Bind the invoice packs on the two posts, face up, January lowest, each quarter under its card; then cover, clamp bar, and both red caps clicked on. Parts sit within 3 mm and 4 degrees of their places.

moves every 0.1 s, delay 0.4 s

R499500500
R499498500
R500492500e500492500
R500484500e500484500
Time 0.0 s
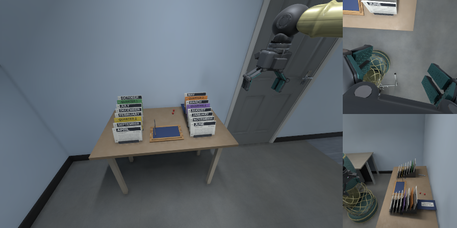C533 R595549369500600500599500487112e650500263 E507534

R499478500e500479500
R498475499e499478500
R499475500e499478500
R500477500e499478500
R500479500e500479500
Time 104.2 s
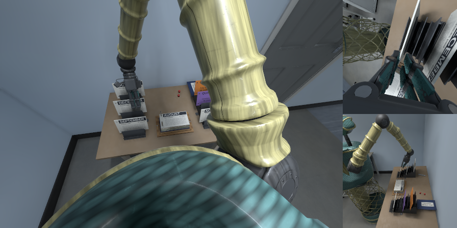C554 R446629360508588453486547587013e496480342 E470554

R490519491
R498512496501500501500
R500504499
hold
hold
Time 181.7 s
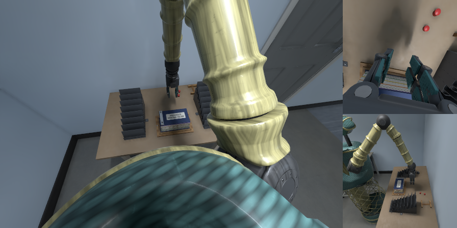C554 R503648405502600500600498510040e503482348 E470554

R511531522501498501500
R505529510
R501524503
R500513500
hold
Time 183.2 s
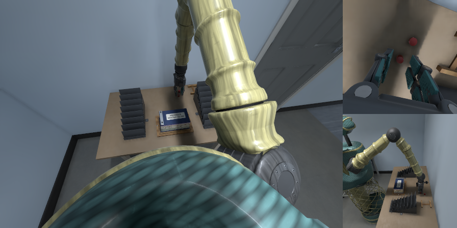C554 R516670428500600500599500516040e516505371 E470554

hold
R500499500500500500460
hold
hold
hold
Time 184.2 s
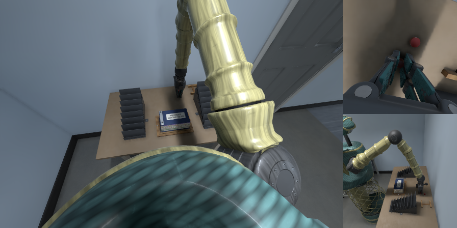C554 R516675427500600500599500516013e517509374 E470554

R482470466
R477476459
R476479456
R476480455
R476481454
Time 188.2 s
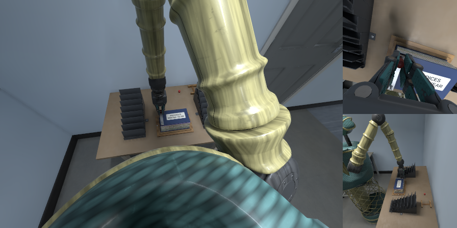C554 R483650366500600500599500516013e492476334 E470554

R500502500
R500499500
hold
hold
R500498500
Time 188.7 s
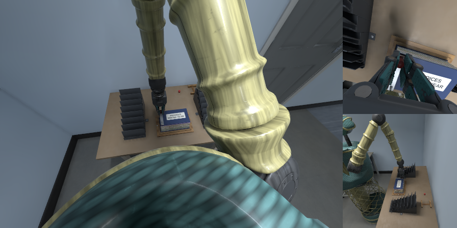C554 R483650366500600500599500516013e491477334 E470554

R500497500
hold
hold
R500500499 B500500500
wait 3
R500499499500500500517
hold
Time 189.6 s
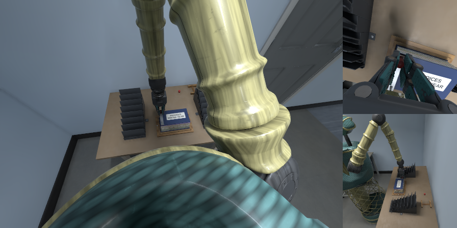C554 R483650366500600500599500516013e492476334 E470554

hold
R500500500
R500495501
R500482501
R503476508
R510485524
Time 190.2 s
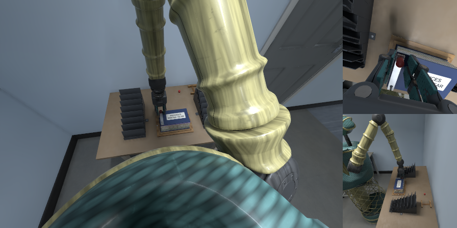C554 R483650366500600500599500516030e492476334 E470554

R517499539500500500510
R520508546
R521509546
R521508545
R521508546
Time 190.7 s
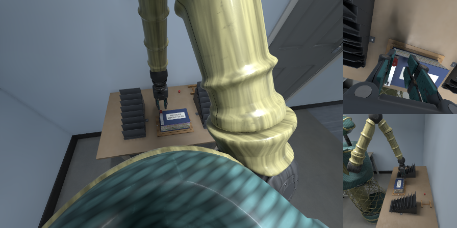C554 R486642374500600500599500516030e495472331 E470554

R521509547
R521509546
R520509545
R520509545
R521509546
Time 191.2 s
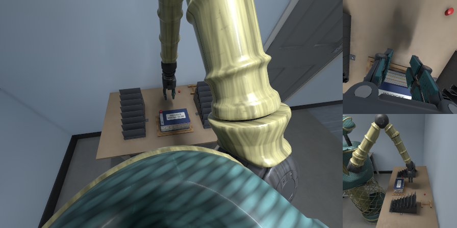C554 R497647399500600500599501515040e504480346 E470554

R521509546
R520510545
R518515540
R514524531e505530522
R508530520e501529519
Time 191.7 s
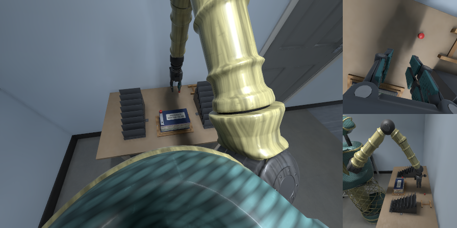C554 R509652424500600499599500516040e512491359 E470554

R503528509
R500520501
R500509498
R499501499
hold
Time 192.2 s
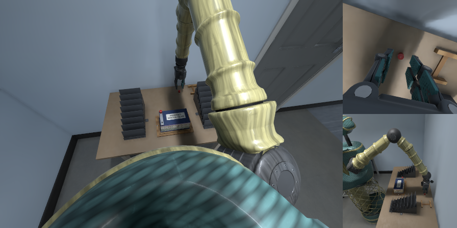C554 R517664441500600499599500516040e517506372 E470554

hold
hold
hold
R500498499
R500498498
hold
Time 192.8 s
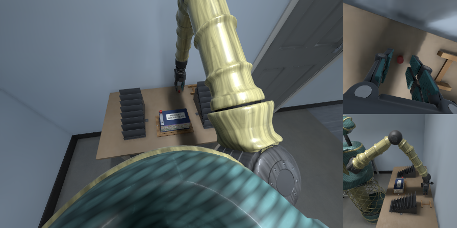C554 R517668441500600500599500516040e517510374 E470554

hold
hold
R501507499
R502515497
R502517498
R500514499
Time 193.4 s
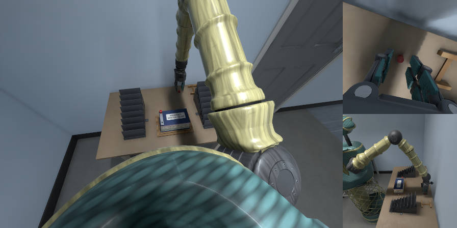C554 R517668441500600500599500516040e517510374 E470554

R499507499
hold
hold
R500499500500500500460
hold
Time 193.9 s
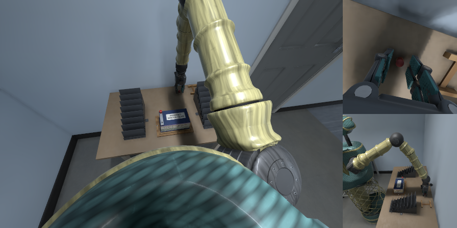C554 R517675440500600500599500516040e518514376 E470554

hold
hold
hold
hold
hold
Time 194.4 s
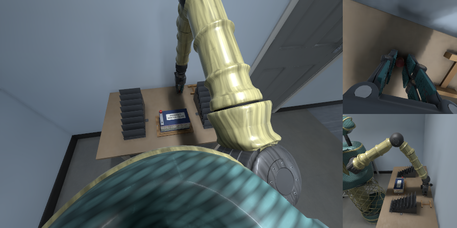C554 R517675440500600500599500516015e518515377 E470554

hold
R500486498
R498472495
R493468481
R488474465
R485480457
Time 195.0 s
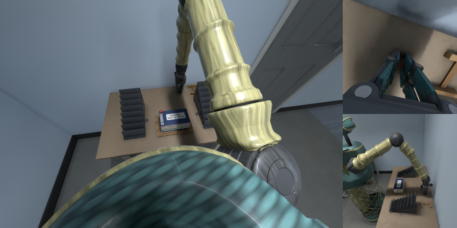C554 R518674440500600500599500516013e518515377 E470554

R484484454
R484487452
R484487452
R484487453
R484487453
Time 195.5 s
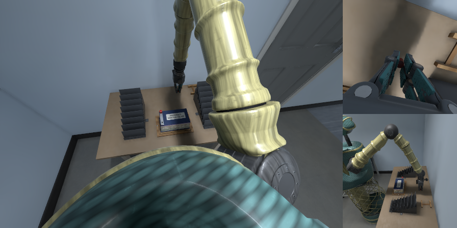C554 R513661427500600501599500516013e515499367 E470554

R484487453
R485486453
R484486452
R484487453
R484487453
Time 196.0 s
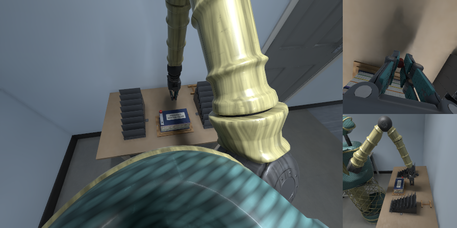C554 R504653399500600501599500515013e509485353 E470554

R484487453
R484486452
R484487453
R484489454
R486494457
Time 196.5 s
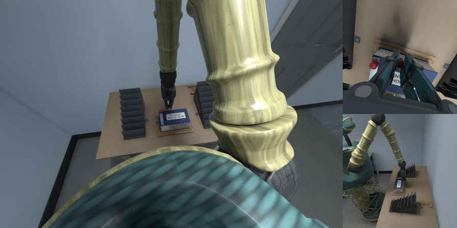C554 R495646373500600501599500515013e502474338 E470554

R490505470
R495514486
R497512496
hold
hold
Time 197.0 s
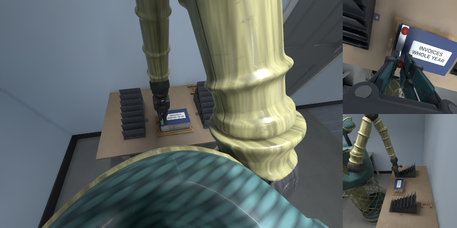C554 R487641348500600501599500515013e496466322 E470554

hold
R500502500
R500504500
R499504500
R499504500
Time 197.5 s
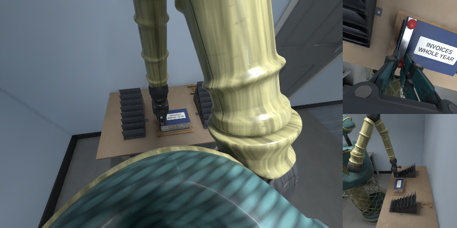C554 R486644346500600500599500515013e494469325 E470554

R500505500
R500505500
hold
R500501499
hold
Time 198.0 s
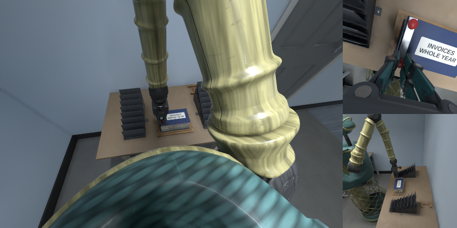C554 R486646346500600500599500515013e494470326 E470554

hold
R500504499
R500508499
R500508499
R500505499
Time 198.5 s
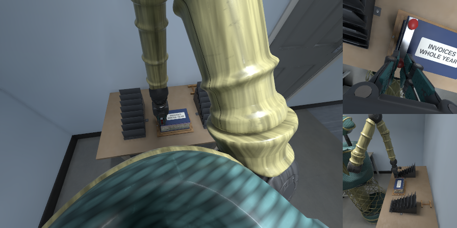C554 R486648346500600500599500515013e494471328 E470554

hold
R500503499
R500500499
R500496499
hold
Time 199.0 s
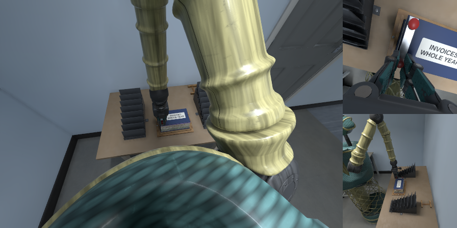C554 R486650346500600501599500516013e493473330 E470554

hold
hold
R500500500
hold
hold
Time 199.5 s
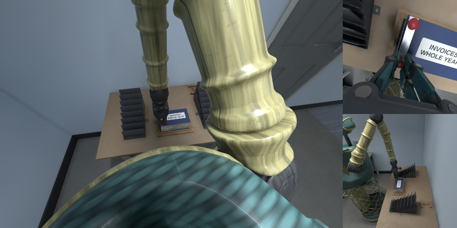C554 R486649346499600500599501516013e494472330 E470554

hold
R500500500500500500500
hold
hold
hold
R500500500500500500517
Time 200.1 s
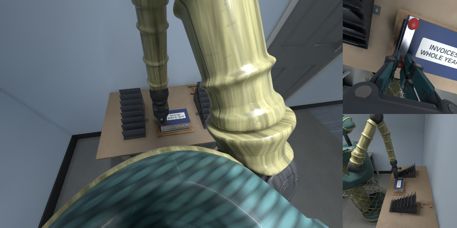C554 R486650346499600500599501516013e494473330 E470554

hold
hold
hold
hold
R500490500500500499500
R500475500
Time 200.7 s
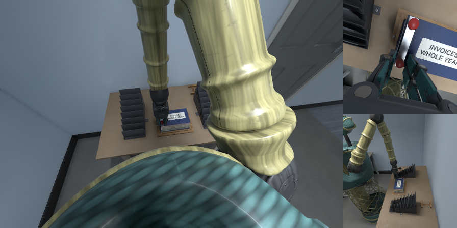C554 R486650346499600500599501516031e494473331 E470554

R500465508
R500464523500500500510
R500467536
R501469541
R501473535
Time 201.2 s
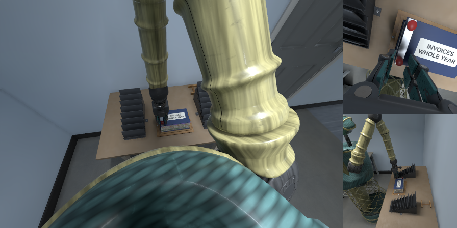C554 R486646346500600500599500516030e494468324 E470554

R500479526
R500488515
R500496507
hold
hold
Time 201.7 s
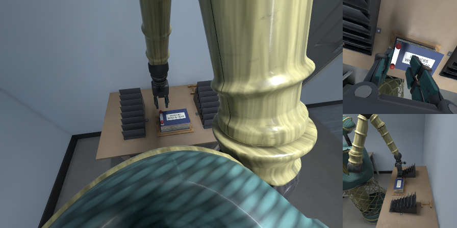C554 R486626363500600500599501516040e500460313 E470554

hold
hold
hold
hold
hold
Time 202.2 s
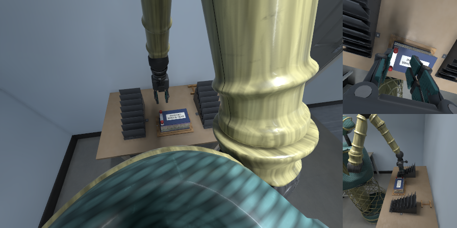C554 R486623368500600500599500516040e500460312 E470554

hold
hold
hold
hold
hold
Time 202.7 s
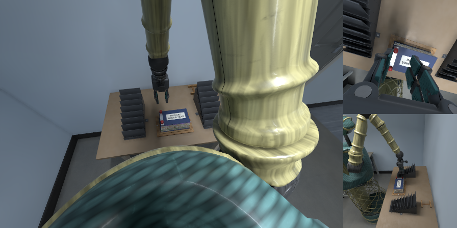C554 R486623368500600500599500516040e500460312 E470554

hold
hold
hold
hold
hold
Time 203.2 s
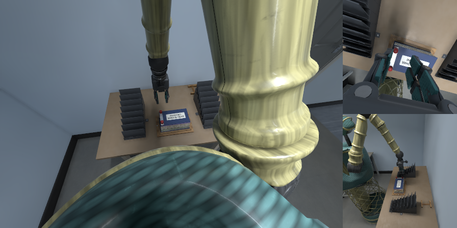C554 R486623368500600500599500516040e500460312 E470554

done
